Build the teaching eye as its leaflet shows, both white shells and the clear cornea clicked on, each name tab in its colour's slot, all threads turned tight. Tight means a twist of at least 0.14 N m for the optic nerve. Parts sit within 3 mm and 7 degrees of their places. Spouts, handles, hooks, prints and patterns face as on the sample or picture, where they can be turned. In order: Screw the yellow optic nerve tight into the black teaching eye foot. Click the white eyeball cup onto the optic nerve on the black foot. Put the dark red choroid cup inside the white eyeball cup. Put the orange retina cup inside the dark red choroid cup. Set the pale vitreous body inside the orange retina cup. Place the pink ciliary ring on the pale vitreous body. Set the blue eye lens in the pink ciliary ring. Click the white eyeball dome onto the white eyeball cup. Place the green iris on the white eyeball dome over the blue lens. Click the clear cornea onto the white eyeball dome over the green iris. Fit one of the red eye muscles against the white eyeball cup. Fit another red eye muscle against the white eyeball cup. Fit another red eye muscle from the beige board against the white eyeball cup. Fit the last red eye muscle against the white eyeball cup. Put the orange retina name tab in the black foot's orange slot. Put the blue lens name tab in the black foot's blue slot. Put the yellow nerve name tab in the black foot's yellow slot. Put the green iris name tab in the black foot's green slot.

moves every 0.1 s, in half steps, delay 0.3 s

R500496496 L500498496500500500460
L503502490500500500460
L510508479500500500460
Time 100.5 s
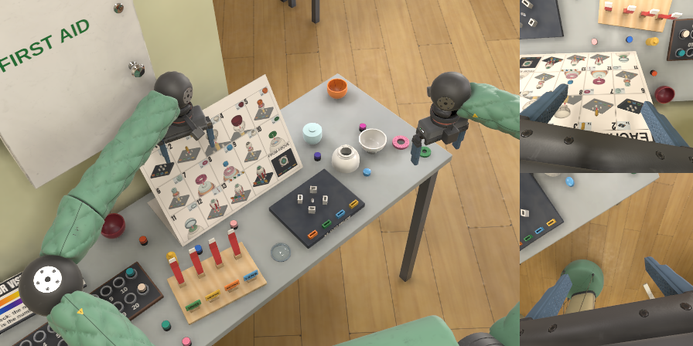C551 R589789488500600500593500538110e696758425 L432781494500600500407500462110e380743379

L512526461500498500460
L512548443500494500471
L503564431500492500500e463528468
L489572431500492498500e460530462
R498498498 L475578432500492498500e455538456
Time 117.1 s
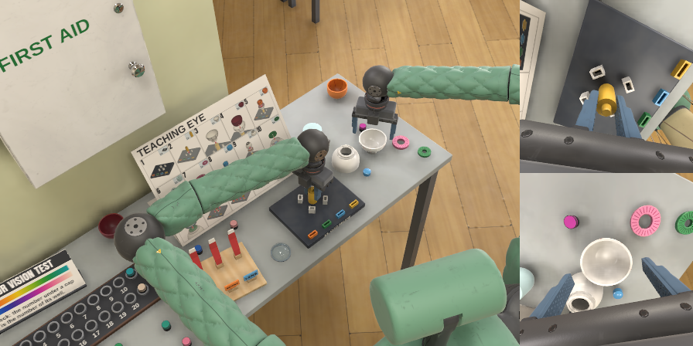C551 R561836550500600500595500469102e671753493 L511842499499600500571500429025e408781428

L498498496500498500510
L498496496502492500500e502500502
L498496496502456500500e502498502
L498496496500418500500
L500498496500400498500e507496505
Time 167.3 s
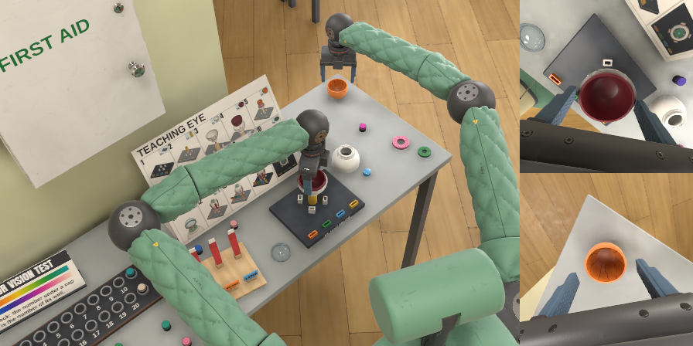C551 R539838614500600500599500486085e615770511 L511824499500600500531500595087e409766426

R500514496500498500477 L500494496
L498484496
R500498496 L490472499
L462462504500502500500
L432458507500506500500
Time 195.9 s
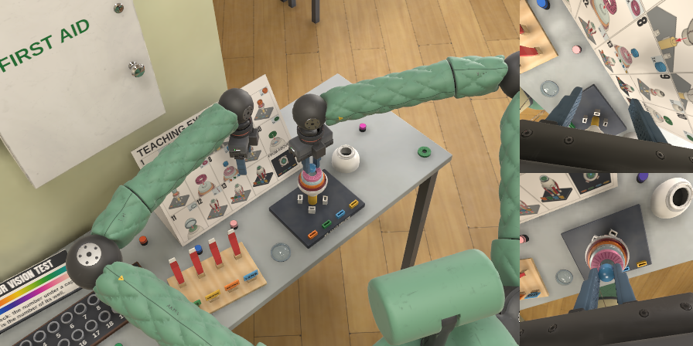C551 R511811499500600500585500553022e636736498 L466807505500600500514500599071e391764403

hold
R502498500
R504498500
hold
hold
R502498498
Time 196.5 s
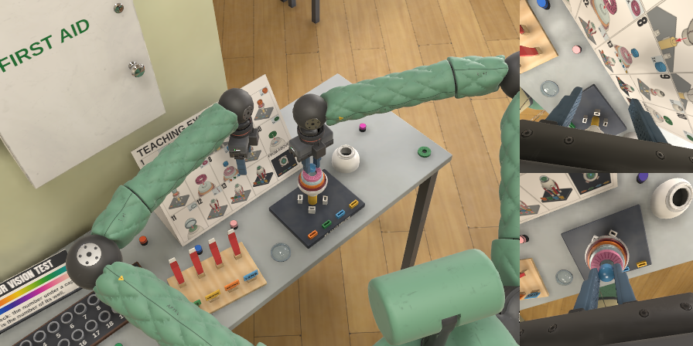C551 R511811499500600500585500553022e636736498 L466807505500600500514500599071e391764403

hold
R502500498
R502506498
R500510498
R500510498
R502510498
R502510498
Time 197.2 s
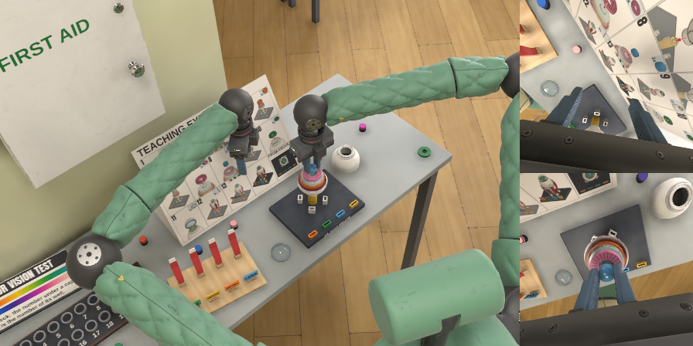C551 R511812499500600500585500553022e637737498 L466807505500600500514500599071e391764403

R502506498
R502502498
hold
hold
hold
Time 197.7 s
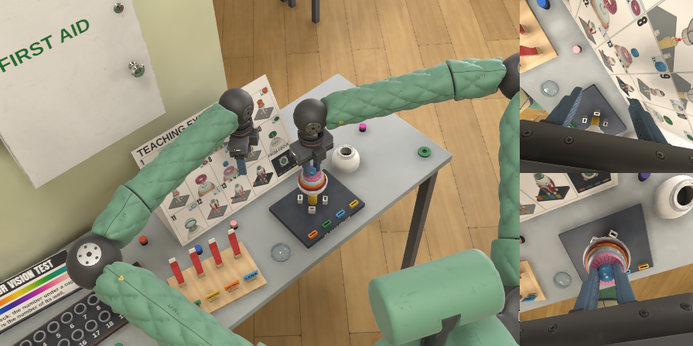C551 R511815499500600500585500553022e636738499 L466807505500600500514500599071e391764403

R502498500502500500512
hold
hold
hold
hold
hold
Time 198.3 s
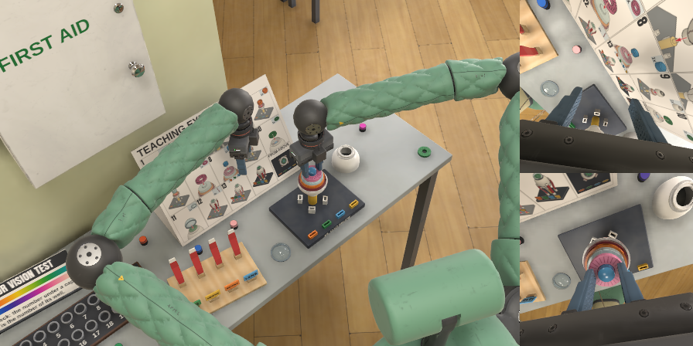C551 R511815499500600501585500553034e636738499 L466807505500600500514500599071e391764403

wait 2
R502494498 L504498500
R502484498 L517500504
R506474499 L533506513
R521470508e516498496 L559512524
R540470518500500502523e533502493 L582518534
R567486530500502502500e556516495 L598520541e562506578
R586508538500504500500e570530495 L603522542e568506580
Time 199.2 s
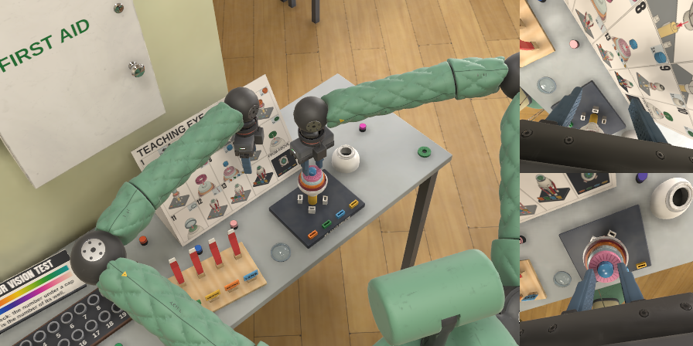C551 R512812499500600501585499553034e637737498 L470809507501600500514500599071e393764406

R595524543498506500500e576538495 L603522542e572510581
R591532543500506500500e574542493 L601524542e574516577
R588532542e569542491 L599522543e578516575
R586534540500504498500e565542490 L596522539e579518571
R586532538500506498500e563542488 L596522539e583518568
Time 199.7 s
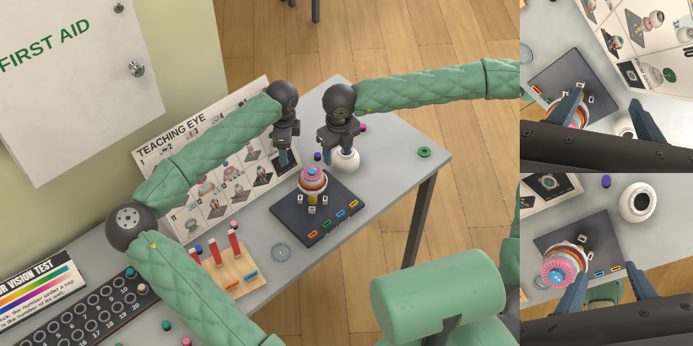C551 R532813510499600500586501550057e654740495 L496815519500600500514500599071e408764424

R586534538500506500500e563542486 L596524539500500500531e587522566
R588534542500506500500e563542482 L596530541e591526565
R587534542502506500500e557542482 L590538539502500500500e588530558
R587534542502506498500e554542481 L578548533
R586532540500506498500e552540479 L563550526
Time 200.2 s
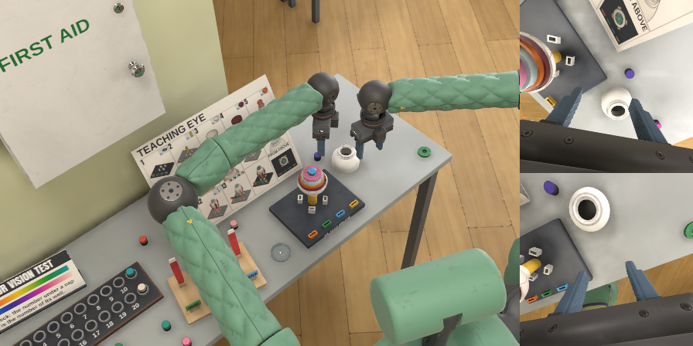C551 R556823521499600500589501546057e676751490 L523822531500600499514501599071e429766442

R586534538500506500500e550538477 L536544515
R586534540502506500500 L514530503
R586534540 L500512498
R586536540500504498500
R580536536500506500500e528532483 L498498498
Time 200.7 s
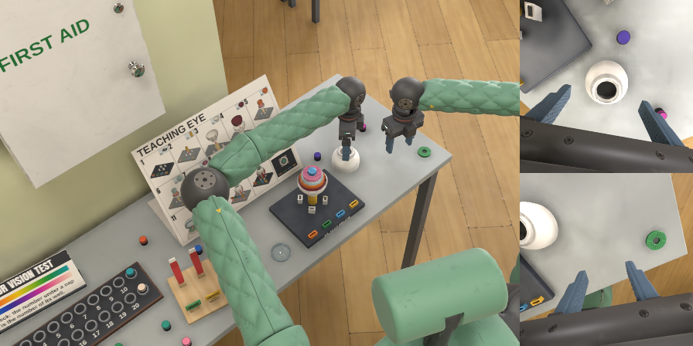C551 R579833533499600500591501541057e693761483 L539835539500600500514500599102e445772453

R567536532
R540530518
R519522508
R504510502
hold
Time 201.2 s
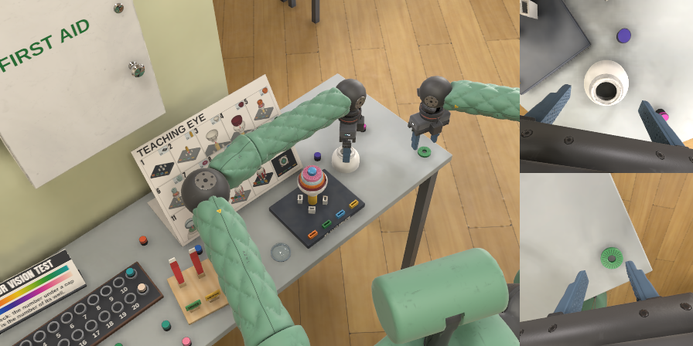C551 R600844543499600500593501538057e705770475 L540836539500600500514500599102e446774453

hold
R500494496
hold
hold
R498496496
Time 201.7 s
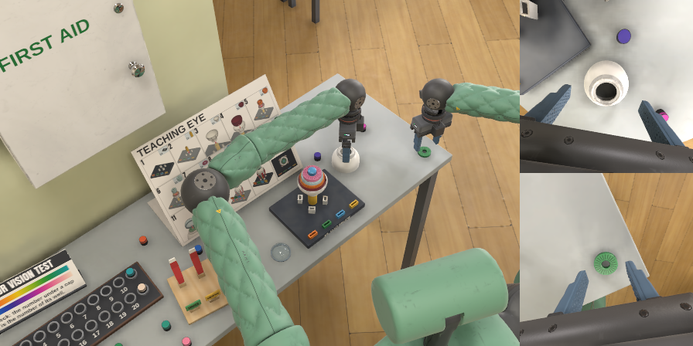C551 R601846544499600500592500538057e706772475 L540836539500600500514500599102e445774453

R496494496 L496496496
hold
hold
hold
L500508498
L500520498
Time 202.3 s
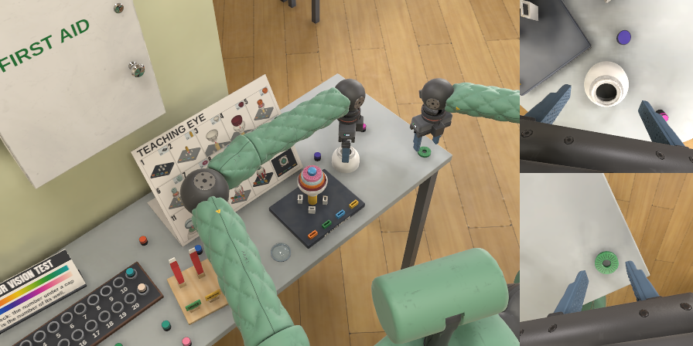C551 R601846544499600500592500538057e706772475 L539836538500600500514500599102e445774453

L500542498
L498556496
L498556496e511540511
L498546498e511532509
L500530498e513526509
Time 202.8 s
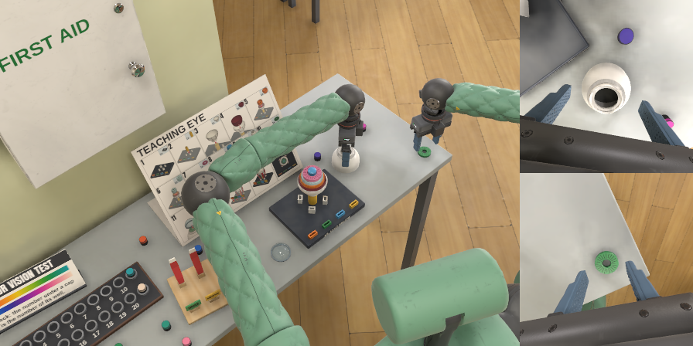C551 R601846544499600500592500538057e706772475 L539843538500600500514500599102e445777454

L500518496e513518507
Le513512507
L500498498
L498496498500500500460
L498498498500500500460
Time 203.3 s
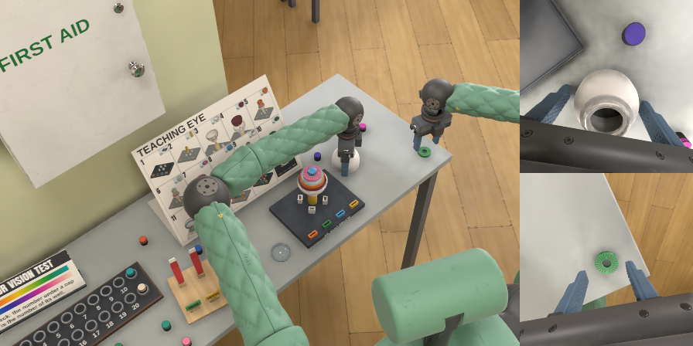C551 R601846544499600500592500538057e706772475 L539853538500600500514500599102e445782454

L500496498500500500460
L500496498500500500460
L500496498500500500490
L500496498500500500490
L500494496500500500490
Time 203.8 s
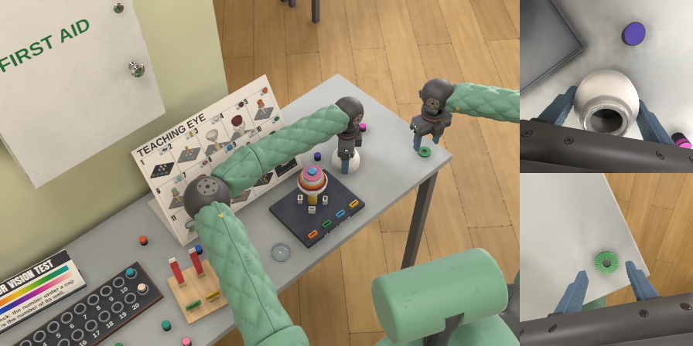C551 R601846544499600500592500538057e706772475 L539853538500600500514500599083e445782454

L498486496
L498474498
L498448496
L497424492
L491406487e501458494
L486396479e495452488
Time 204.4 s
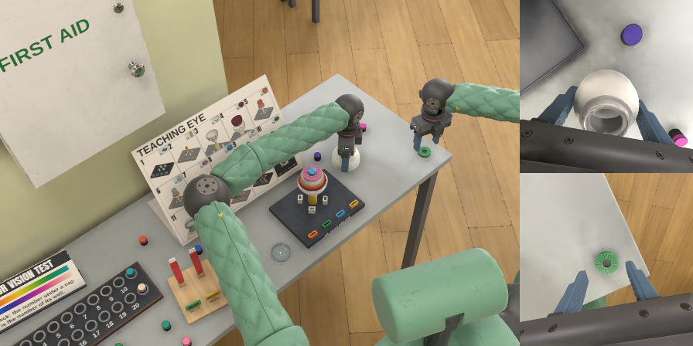C551 R601846544499600500592500538057e706772475 L539850539500600500514500599082e445781454

L479392468e484454483
L470402459e474462478
L460408446e461462470
L454422436e454468464
L449432427e446474459
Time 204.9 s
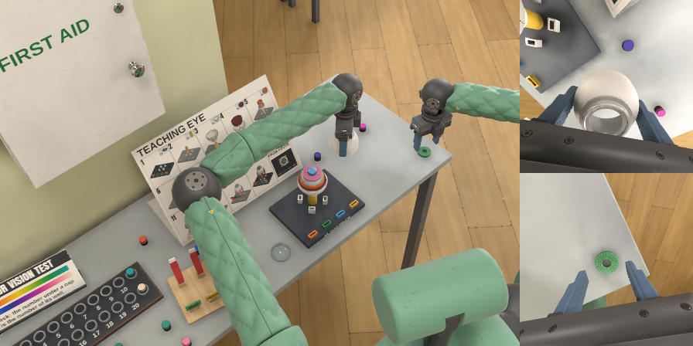C551 R601846544499600500592500538057e706772475 L536825533500600500514500599082e441769450

L444446421e439486456
L442456417e437490452
L439468416e437492448
L446488423
L454504436
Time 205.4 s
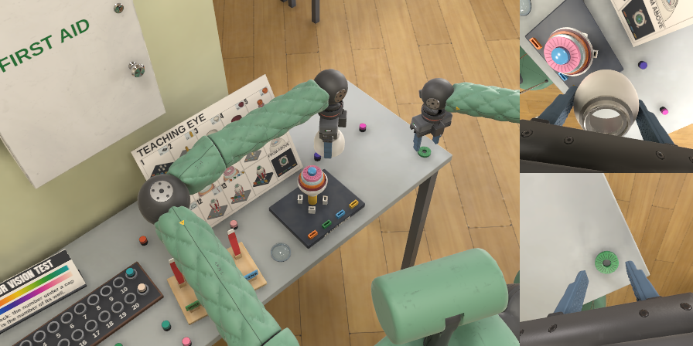C551 R601846544499600500592500538057e706772475 L522806515500600500514500599082e426758438

L470520461
L486524481
L497514494
L500502496
hold
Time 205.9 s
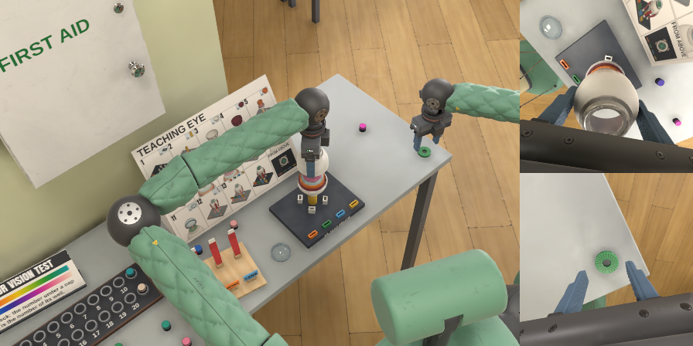C551 R601846544499600500592500538057e706772475 L511807500500600500514500599082e410758425

hold
L498502498
L498510498
L498520498e505512510
L500530498
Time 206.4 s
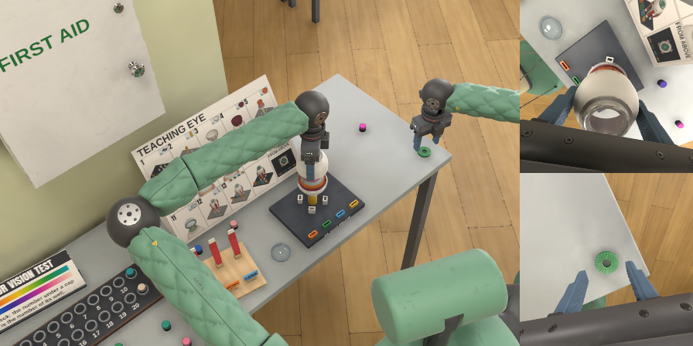C551 R601846544499600500592500538057e706772475 L511808499500600500514500599082e410759424

L500536498
L498538498
L498532498
L500522496
L500514496
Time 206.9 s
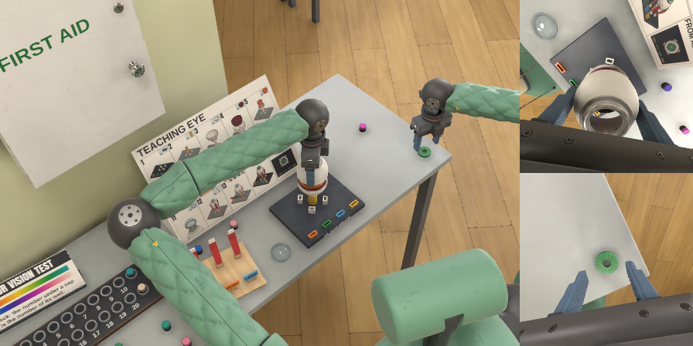C551 R601846544499600500592500538057e706772475 L511816499500600499514501599082e409762425

L500508498
L500506498
L500506498
L498504496
hold
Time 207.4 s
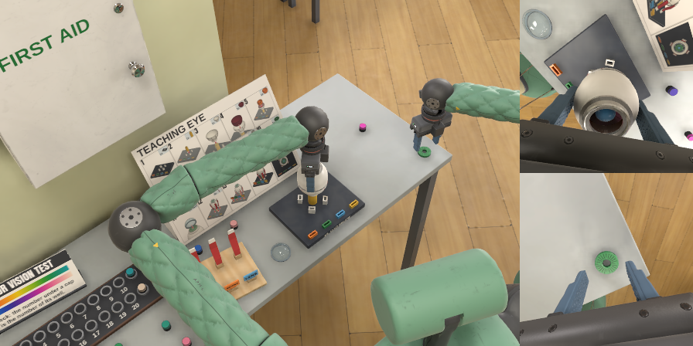C551 R601846544499600500592500538057e706772475 L511822499500600500514501599082e409766426

hold
hold
L500508498e509504509
L500516498
L500524498
L498532498
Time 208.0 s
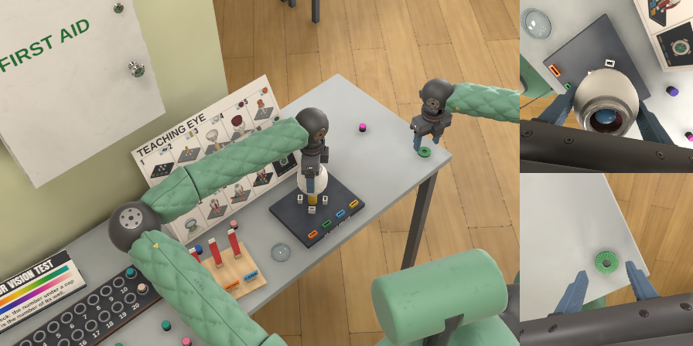C551 R601846544499600500592500538057e706772475 L511823499500600500514500599082e408767426

L498536498
L498534496
L498536496
hold
hold
